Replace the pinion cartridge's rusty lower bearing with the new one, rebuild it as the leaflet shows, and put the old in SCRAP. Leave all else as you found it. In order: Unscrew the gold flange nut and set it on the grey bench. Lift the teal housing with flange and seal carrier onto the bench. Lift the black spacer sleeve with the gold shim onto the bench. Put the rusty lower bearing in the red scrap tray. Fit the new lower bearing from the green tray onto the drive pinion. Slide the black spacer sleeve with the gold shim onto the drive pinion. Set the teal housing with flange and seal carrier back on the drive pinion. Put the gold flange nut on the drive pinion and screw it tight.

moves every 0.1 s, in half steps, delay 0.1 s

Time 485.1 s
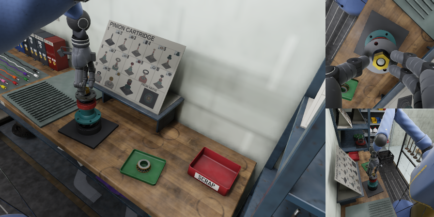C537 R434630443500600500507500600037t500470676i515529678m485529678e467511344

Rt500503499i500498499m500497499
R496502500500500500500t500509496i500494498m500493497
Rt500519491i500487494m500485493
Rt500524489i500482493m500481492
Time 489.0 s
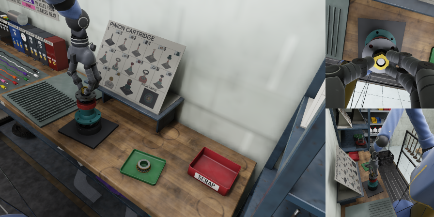C537 R433630444500600500594500467020t500479676i515521677m485521678e436481351

R496498500500440500500
R498496502500466500500
R500492500
R498492500500498500500
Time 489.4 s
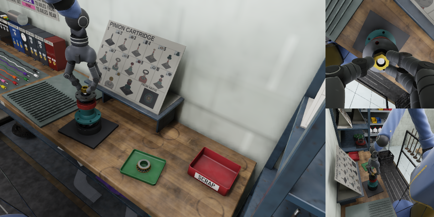C537 R433629444500600500600500503020t500479676i515521677m485521678e431478352

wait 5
R498502502
hold
hold
hold
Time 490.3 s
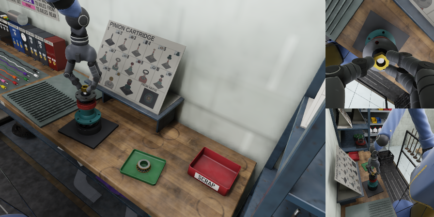C537 R433628444500600500600500503020t500479676i515521677m485521678e431477351

R498480498
R502460494
R511456475
R522468455500508500500e491482444
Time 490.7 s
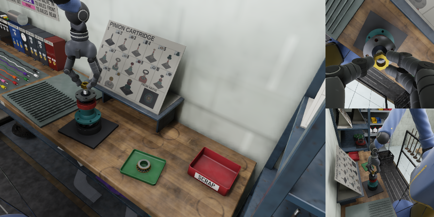C537 R435622441500600500600500503020t500479676i515521677m485521678e429474346

R535480434500536500500e507490428
R544490420500566500500e524502417
R548498412498580500500e532510410
R548504412498584500500e530514413
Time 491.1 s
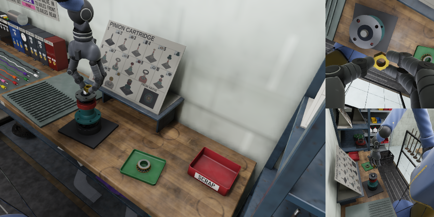C537 R444619425500600501593500464020t500479676i515521677m485521678e433474329

R544520414498586500500e532520420
R542536420498586500500e539528434
R533560436498584498500e550538456
R526582453498584498500e557548479
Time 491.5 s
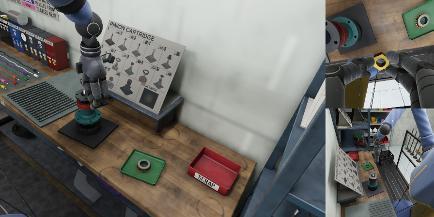C537 R453626408500600501555501416020t500479676i515521677m485521678e442480314

R513598473498584500500e562556503
R505602488498584500500e565562517
R498604496498584498500e565566527
R496604500498586498500e564570531
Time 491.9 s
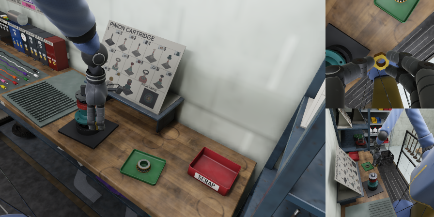C537 R456644404499600500504500400020t500479676i515521677m485521678e453490316

R496604500500586498500e561572529
R496604500500580498500e559576529
R496604500500552498500e554574532
R496600500
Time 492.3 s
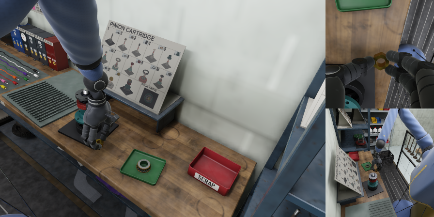C537 R456666404499600500448500415020t500479676i515521677m485521678e466505323

R498582500e547574512
R498558500e544572492
R498530500e527546485
R496510500
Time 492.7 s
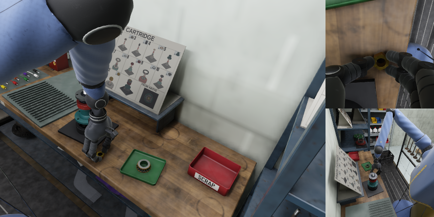C537 R456682404500600500445500417020t500479676i515521677m485521678e476521328

hold
hold
Rt500518492i500487495m500484494
Rt500506498i500495499m500495499
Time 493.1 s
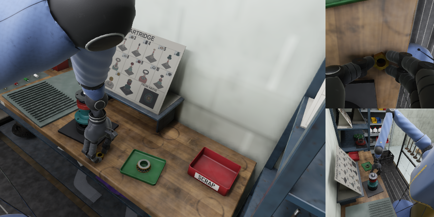C537 R456682404500600500445500416020t500479676i515521677m485522678e477523327

Rt500499500i500501500m500501500
Rt500498500i500502500m500502500
Rt500497500i500503500m500503500
Rt500497500i500504500m500503500
Rt500493500i500508500m500507499
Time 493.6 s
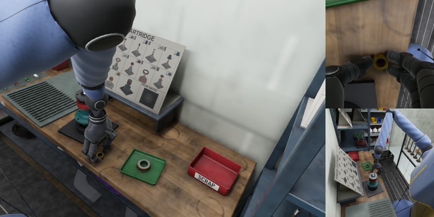C537 R456682404500600500445500416026t500476676i515523677m485525678e477523327

Rm500506500
Rm500504500
hold
hold
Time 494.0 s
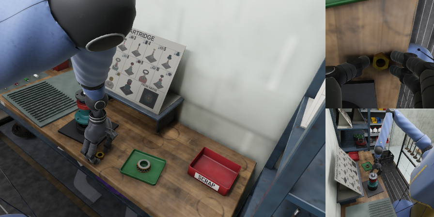C537 R456682404500600500445500416039t500469676i515531677m485531678e477523327

hold
R498470502t500490501i500509501m500509500e504506464
R498436502t500482501i500517501m500518500e497492446
R498408500500502500500t500475500i500524500m500524500e479460445
R496392500500508500500t500478500i500522500m500522500e462432454
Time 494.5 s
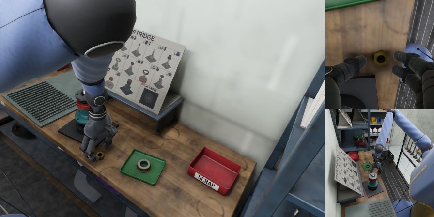C537 R456676404500600500445500416056t500460677i515539678m485538678e477523322

R496382502498532502500e456430454
R498380504496560502500e458438452
R498380506496576502500e458444452
R496382508496578502500e460448458
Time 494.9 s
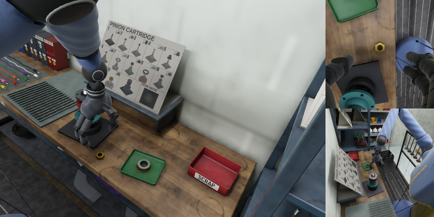C537 R456648404500600500423499436099t500438677i515560678m485560678e467507310

R489384521498578504500e461452472
R480392539498578504500e468460494
R463414566498580504500e479472527
R452440588498578504500e493486556
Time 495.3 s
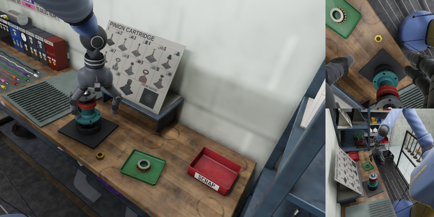C537 R454627408497600500402497481100t500438677i515560678m485560678e461499307

R445470603498578504500e504500576
R443492607500576504500e510512584
R445504601500562502500e512518584
R448508589502544502500e506516580
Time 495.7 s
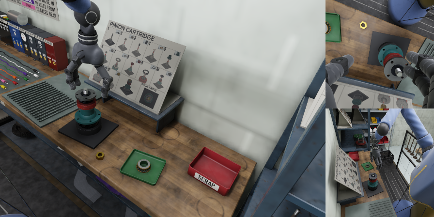C537 R443619428495600502407495537100t500438677i515560678m485560678e460498322

R459518566502524502500
R472526543
R487520523502500500500
hold
